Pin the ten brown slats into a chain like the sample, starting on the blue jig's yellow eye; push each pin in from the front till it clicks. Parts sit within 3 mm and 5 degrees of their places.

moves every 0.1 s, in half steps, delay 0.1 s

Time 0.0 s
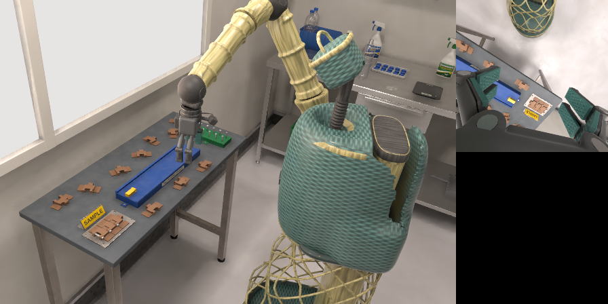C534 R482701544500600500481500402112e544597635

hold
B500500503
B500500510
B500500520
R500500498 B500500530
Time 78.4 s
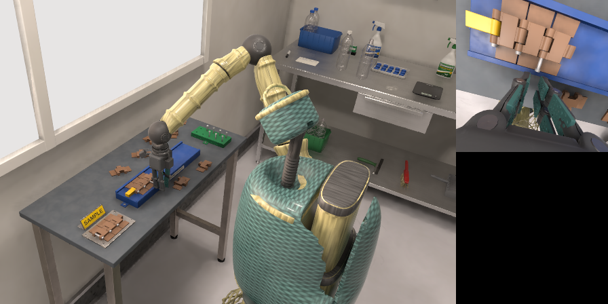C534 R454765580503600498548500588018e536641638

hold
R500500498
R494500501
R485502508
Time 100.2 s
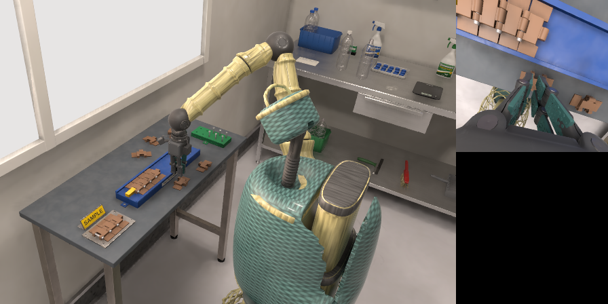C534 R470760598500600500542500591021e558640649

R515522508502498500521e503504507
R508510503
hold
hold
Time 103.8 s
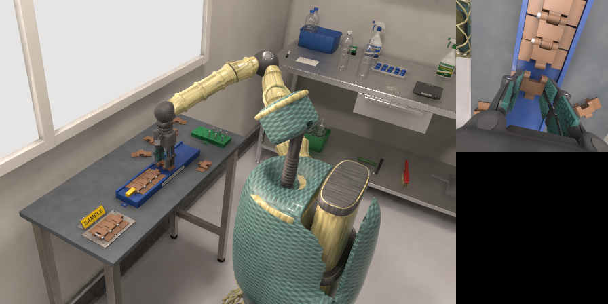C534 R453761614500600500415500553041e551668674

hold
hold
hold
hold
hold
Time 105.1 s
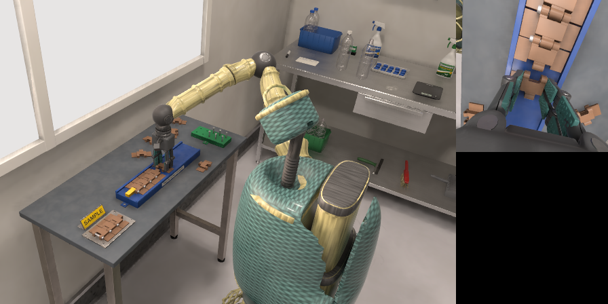C534 R451765614500600500412500548041e548670675

R498502488
R494502485
hold
hold
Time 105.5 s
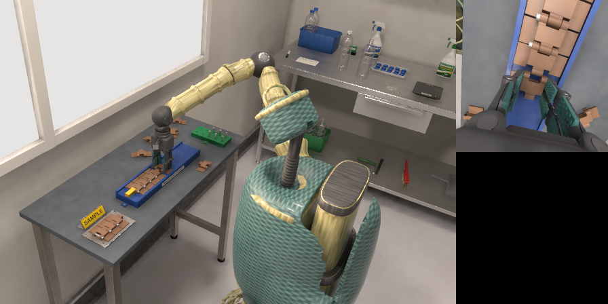C534 R450765612500600500412500548041e547669674

hold
R497502492
R494502487
R496502487
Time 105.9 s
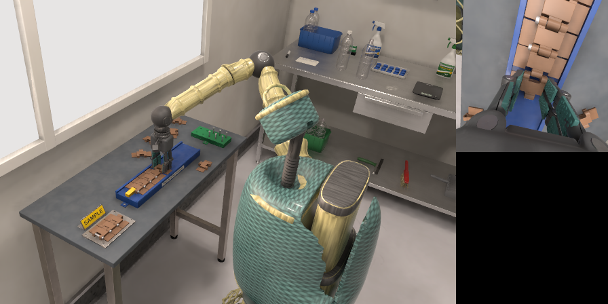C534 R450765611500600500412500548041e546669673

R499502494500500500512
R500502498
hold
hold
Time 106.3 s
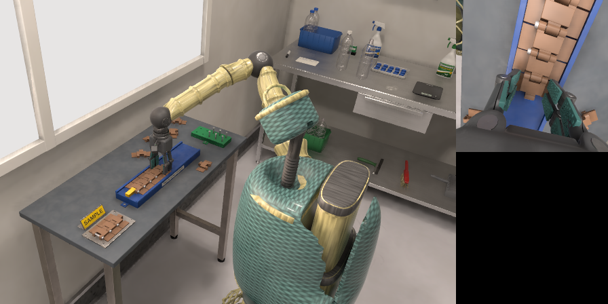C534 R450766610500600500412500548054e545669673

R500496500
R500482500
R502464502
R510454514505504497500
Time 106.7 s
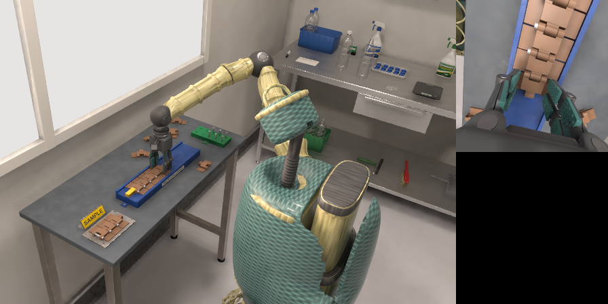C534 R449763610500600500412500548054e545669673

R520452531513510492490
R532468555522518485500
R545482577529526480500
R553492593532530474500
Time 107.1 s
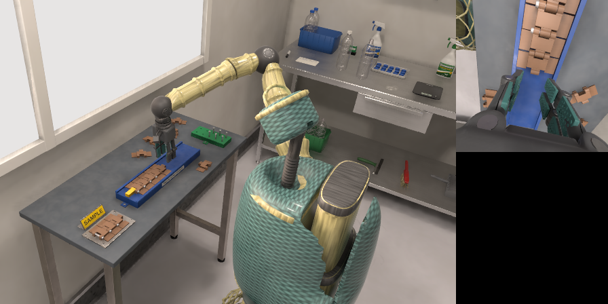C534 R455755620508599511418500557044e550663670

R557496597535530471500
R556498599535530467500
R558498599533532464500
R560496600530532462500
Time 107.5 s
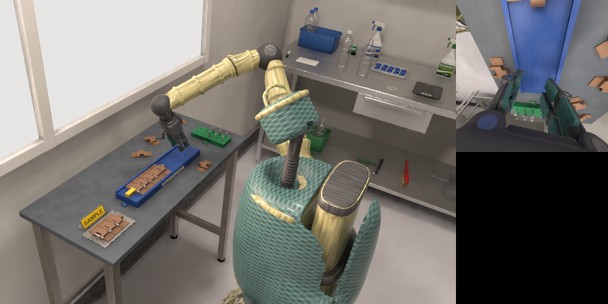C534 R468754641534589529433501574043e552657665

R560496600528532462500e473476466
R559498597526532459500e455456433
R557496595526532457500e434450410
R557494597522532457500e419460403
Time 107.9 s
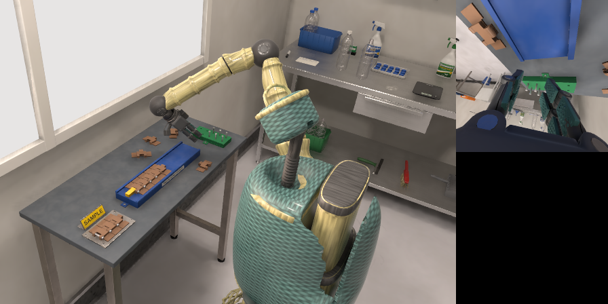C534 R481753663565569532454502589044e547651658

R557494597518530458500e406480408
R550496586516526462500e406498424
R541496569513522467500e414514441
R528496546507514477500e435516460
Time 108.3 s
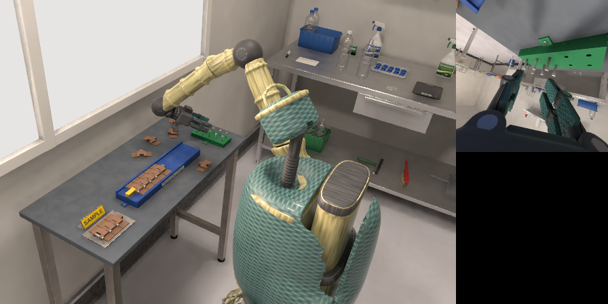C534 R493752682588542522475502597043e529647640

R516498529504508486500e459514476
R508498513e480506487
R504500503503500496500
hold
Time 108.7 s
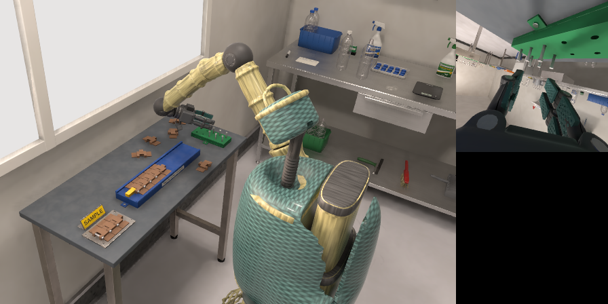C534 R496752688593534517482501598043e519649634

R500500500
R500502500500500500478
R500518500
R500532500
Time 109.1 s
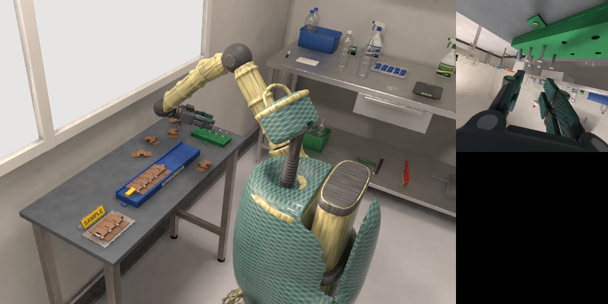C534 R496752688593533517481501598030e518650634

R500536500502498500500
R502530498
R502518498
R500510500500500500478
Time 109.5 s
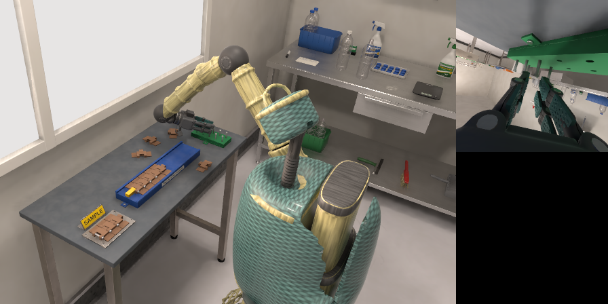C534 R496760688593533518481500598021e516653636

hold
hold
hold
R500496498
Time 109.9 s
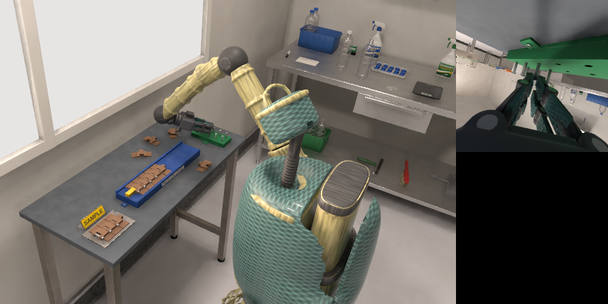C534 R496760688593532518481500598008e515654636

R500478498
R500456498
R497442490499502504500
R494442475499506510500
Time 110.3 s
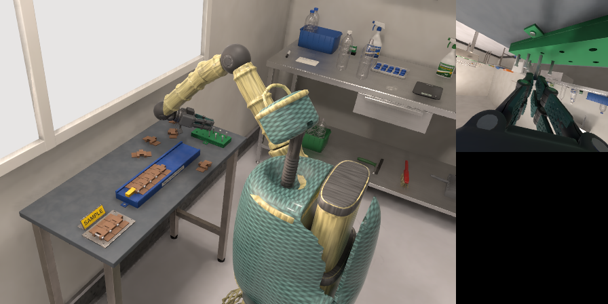C534 R496754687593533518481500598008e517651635

R486462445497512524500
R480488416495518538500e553454479
R474504399495522546500
R469512390497524552500
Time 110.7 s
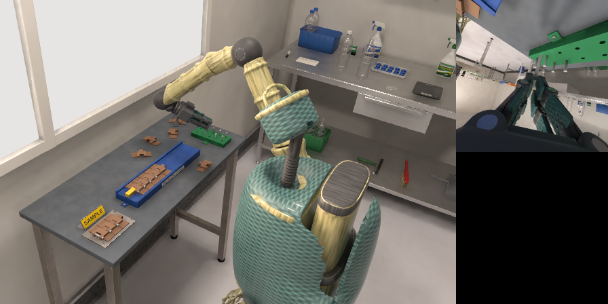C534 R493748674585553509490499600008e527642630

R470514389496524554500
R470514387498524554500
R470514389502524553500e600474525
R468514388504526553500e617498573
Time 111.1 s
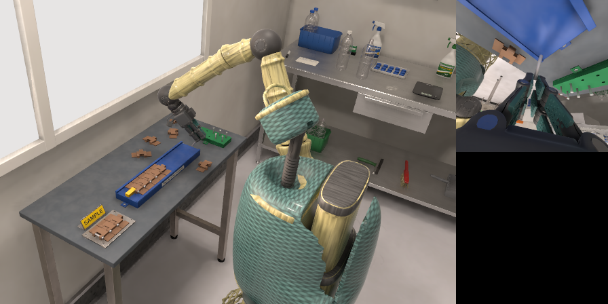C534 R486751649558581497508499600008e543632626

R471514391504526553500e614516591
R471514391507524551500e599526583
R468512386511524552500e574522559
R467512390513524552500e550512533
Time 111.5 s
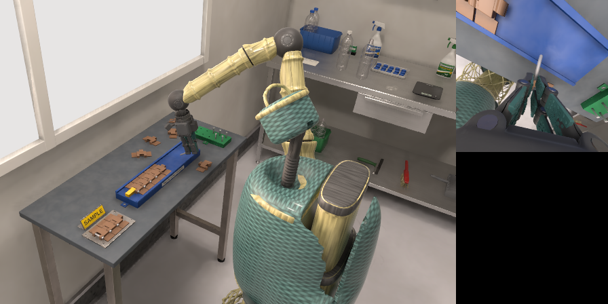C534 R479754625522597496526498597008e565633641

R470516401511520548500e524506516
R472520413510518540500e500502502
R474526428509516534500e479498493
R478530442510512528500e467484465
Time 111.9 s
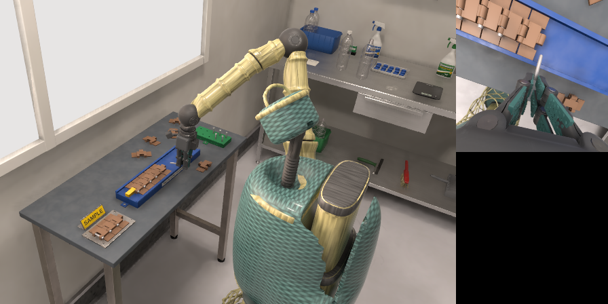C534 R472758605490599505541499591008e570634644

R480532455509510522500e461472438
R481532463508508517500e460476440
R488524474504504513500e469488465
R494516485503502507500e481496489
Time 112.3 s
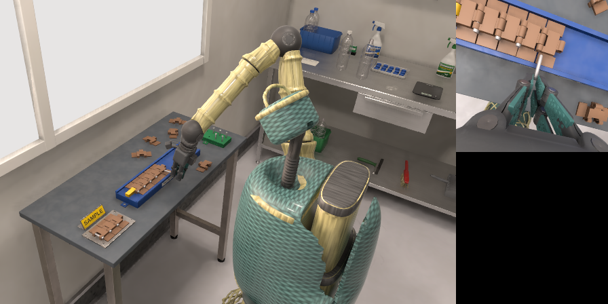C534 R468764596477596513547500589008e562630633

R499506494501502504500
R498502498
hold
hold
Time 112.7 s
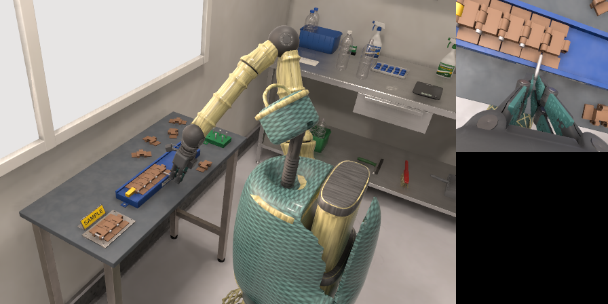C534 R468766594473595514548500588008e559629631

R497504504
R493504505
R491502505
R491500505
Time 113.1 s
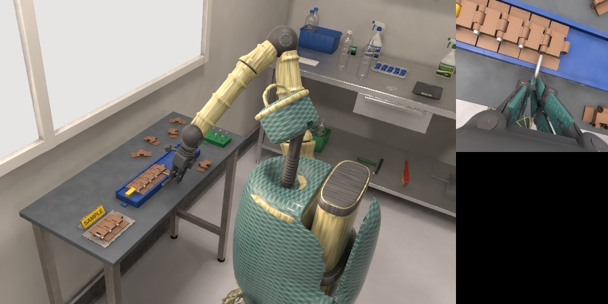C534 R467767595473595514548501588008e559629631

R491500505
R491500505
hold
R498500500
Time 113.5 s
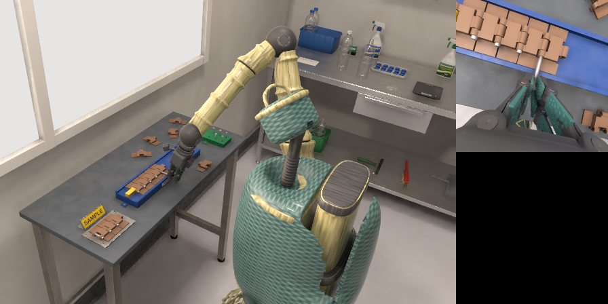C534 R465767596473595514548501588008e557630632

hold
hold
hold
R496498499
R492498501
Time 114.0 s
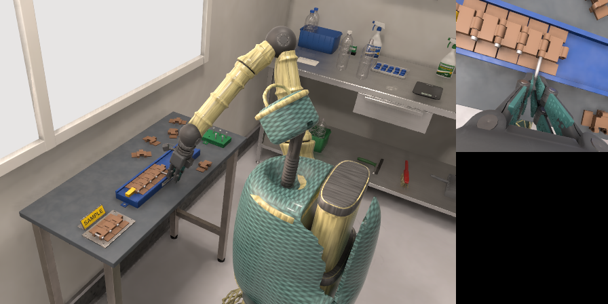C534 R465767596473595514548500588008e557630632

R489500505
R489500506
R487500506
R487500508
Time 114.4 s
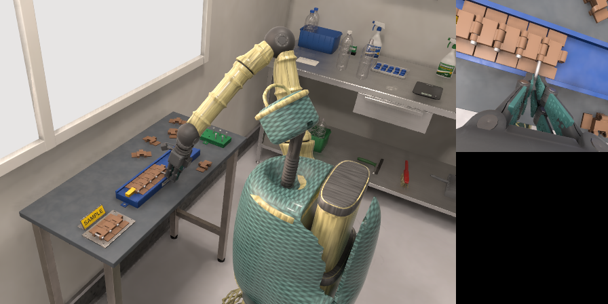C534 R463767597473595514548500588008e556631633

R489500506
R491500505500500500510
hold
hold
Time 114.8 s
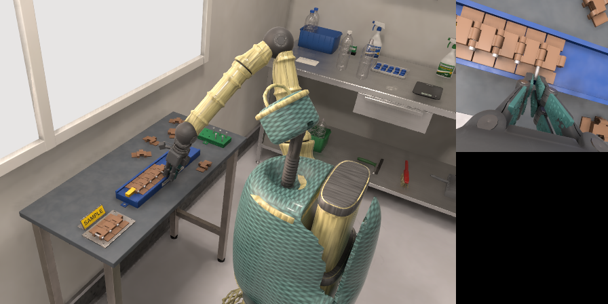C534 R460766598473595514548500588012e555632634

hold
R500502500498500498500
R505500497492500487500
R509498495486500474500
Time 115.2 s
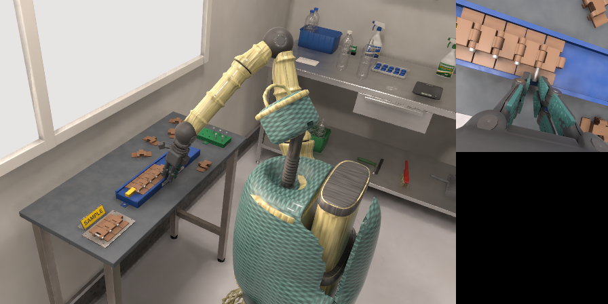C534 R460766598474596514548500588018e555632635

R511498495483500467500
R511496494483500467500
R509494493487500476500
R505496495490498484500
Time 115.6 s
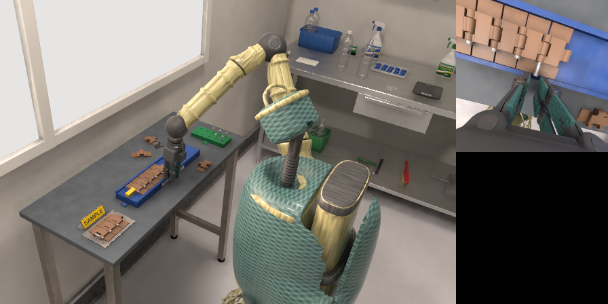C534 R463766597496600502548500588018e551642648

R503498496495500491500
hold
hold
R500498498500500500482
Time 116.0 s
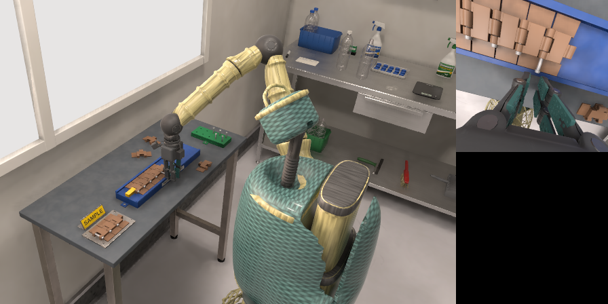C534 R463765597503600498548500588018e549645651

hold
R500500500
hold
R500500500
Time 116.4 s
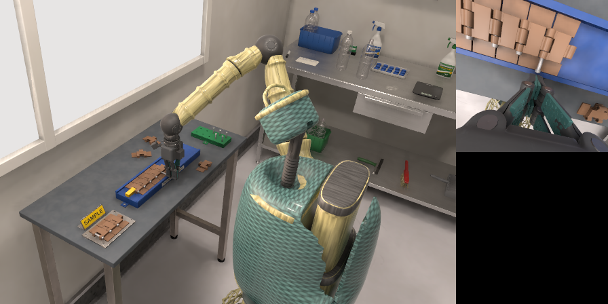C534 R463765597503600498548500588000e549645651

R489500505
R480502511
R476502513
R476502513
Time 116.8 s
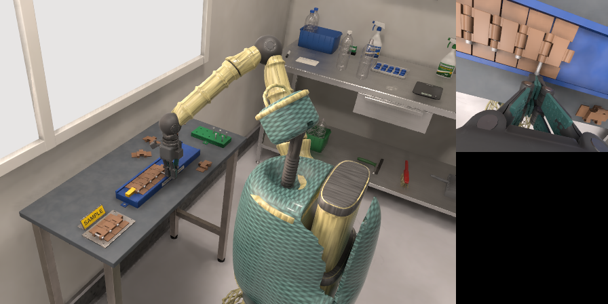C534 R461765598504600498548500588000e548646652

R478502513
R478502511
R483500508
R485502506
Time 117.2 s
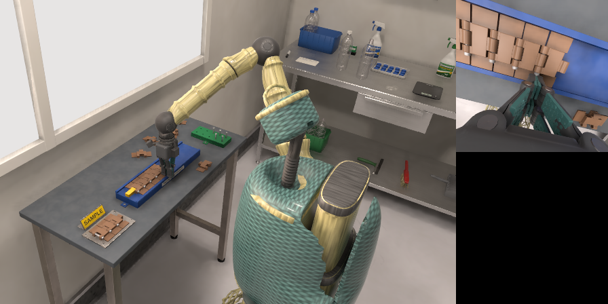C534 R458766600504600498548500588000e546647653

hold
R487502508
hold
hold
R495502503
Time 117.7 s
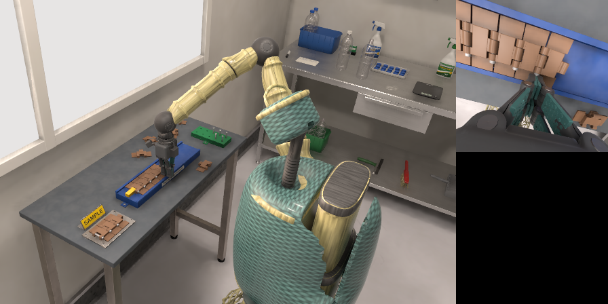C534 R458765600505600497548500588000e545648653

R506500499
R513496494
R518490490500498500500
R504476501500486500500
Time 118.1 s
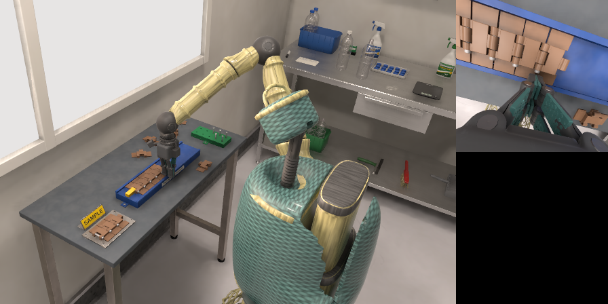C534 R459765599503600498548500588000e547647652

R488466516500472500500
R478466529500460500500
R472474536502450502540
R468486540502444502540
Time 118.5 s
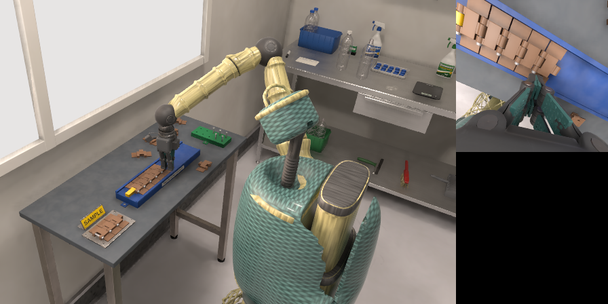C534 R456758603503600499525500597000e550649657

R466496540500442500540
R466500542500442500535
R465500543502442502500e490536529
R468500542502442502500e490532525
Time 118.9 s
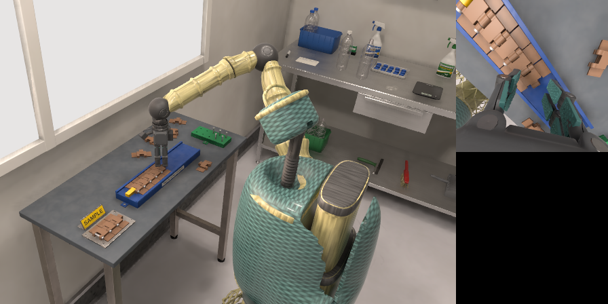C534 R449757613503600500481501598056e548658665

R466498540500442502500
R466500542500442502500
R468502542500442502500
R466500540500442500500
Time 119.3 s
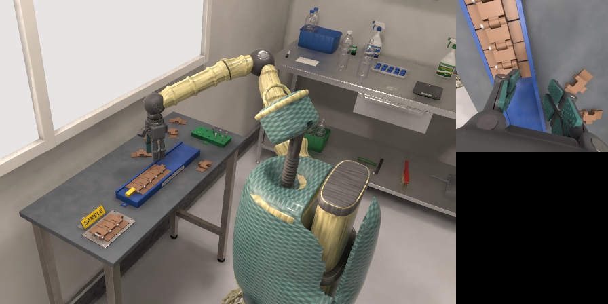C534 R442757622501600501440500580056e546666671

R466498540502442500500
R466500542502442502500
R466500542500440502500
R468500542500440502500
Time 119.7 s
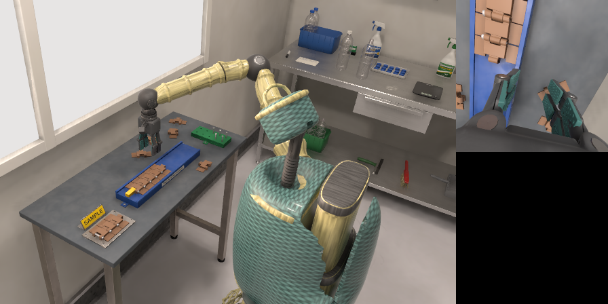C534 R434757631501600501411500546056e543674676

R466502540500442502500
R468510538500446500500
R471516536500450500500
R473526532500454500500
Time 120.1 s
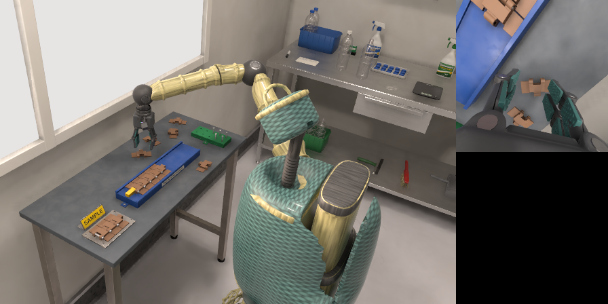C534 R427759640500600500400500504056e540682679

R478530527500460502500
R483524520500470502500
R490516513502482500500
R495506505502492500500
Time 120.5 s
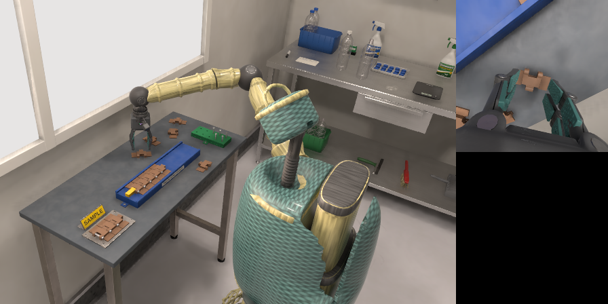C534 R422764646500600499403500477056e537689681

hold
hold
R500508500500500500500
R500518498
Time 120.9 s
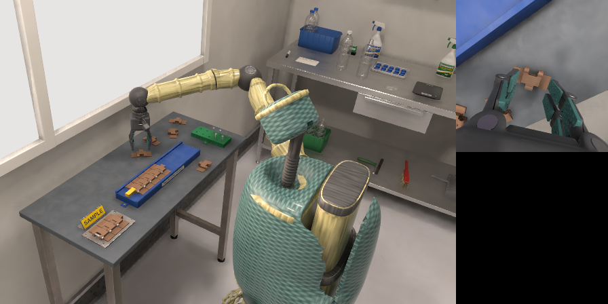C534 R422765647500600500403500475056e536690681

R502530498500498500500
R502534500
R502528500
R500516500500500500476
